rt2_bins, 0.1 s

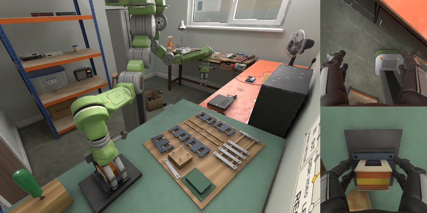R 99 -765 910, 0 0 -100, 86 -51 0, 92, tips 18 -54 147, 18 54 147, -18 53 147, -18 -54 147. L 449 251 846, 0 0 -100, 0 -100 0, 126, tips 18 74 147, 18 -74 147, -18 -74 147, -18 74 147. Base. Camera 348 -1036 1378, -19 82 -54, 98 21 -3

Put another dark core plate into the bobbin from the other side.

0 128 128 128 128 128 128 64 128 127 128 128 128 128 128 129 128 128 127 128 128 128 128 128 128 128 0 128 128 128 128 128 128 128 128 128 128 128 128 128 128 128
